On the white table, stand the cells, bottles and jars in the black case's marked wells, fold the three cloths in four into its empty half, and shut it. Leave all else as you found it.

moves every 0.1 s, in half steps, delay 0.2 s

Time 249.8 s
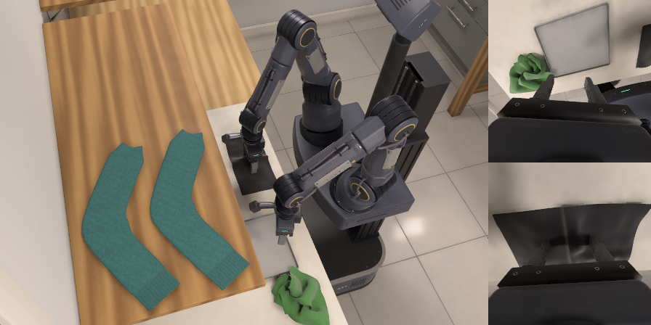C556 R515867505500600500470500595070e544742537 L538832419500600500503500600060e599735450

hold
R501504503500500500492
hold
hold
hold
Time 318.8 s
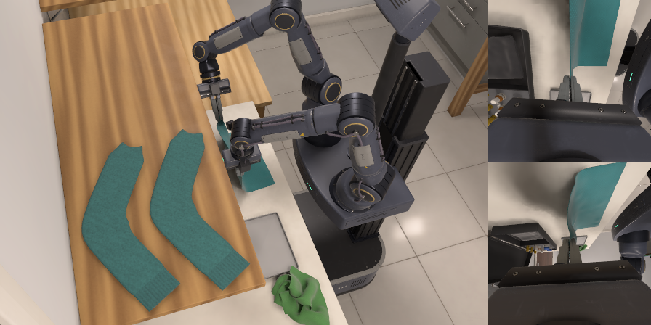C556 R485835523523570433595500532002e534745556 L504835470497599510595499532002e575741456

R460538487 L459538484
R458536486 L458536486
R457536483 L456536485
R461534485 L461534485
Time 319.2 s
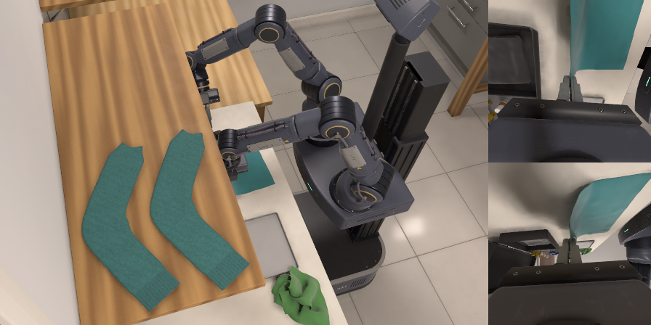C556 R476843520523570433595500532002e523752551 L494843466497599510595499532002e564746457

R465530486 L465530486
R468526487 L470526488
R474520489 L473522491
R481514494 L481514494
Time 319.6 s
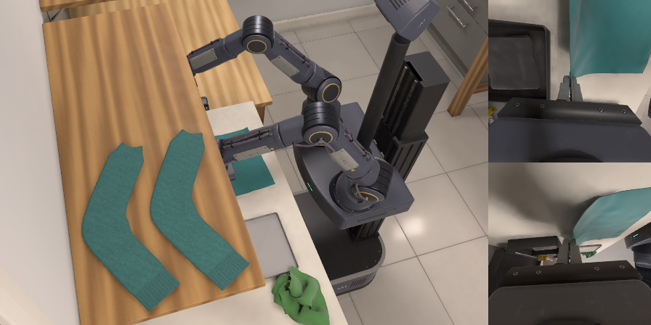C556 R467850517523570433595500532002e515760548 L486850463497599510595499532002e555752456

R487510496 L489510494
L495504496
R501500498
hold
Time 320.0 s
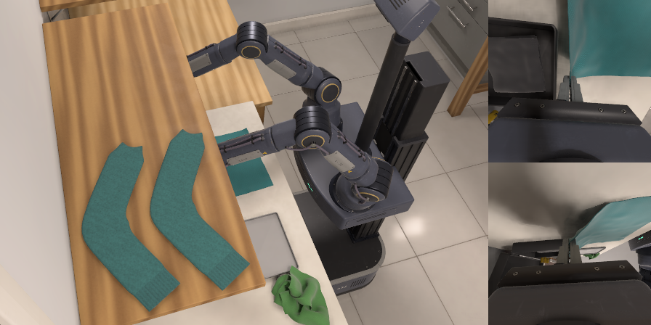C556 R464853516523570433595500532002e512763547 L482853462497599510595499532002e552755456

hold
hold
hold
R503498499
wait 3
R506494500 L508496503
R512490502 L513492504499500502500
R519486506499500502500 L521486507499500504500
